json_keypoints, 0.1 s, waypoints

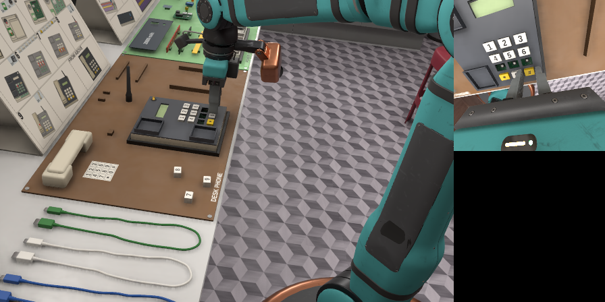R 500 -189 42, 0 0 -100, 33 -94 0, 25. Camera 49 745 635, 33 -75 -57, -89 -45 8
{"arm": {"points": [500.3, -189.0, 162.4, 492.3, -167.8, 42.4, 507.2, -210.0, 42.3]}}

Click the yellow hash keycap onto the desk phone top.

{"arm": {"points": [499.9, -188.9, 167.5, 492.3, -167.3, 47.6, 507.3, -209.5, 47.4]}}
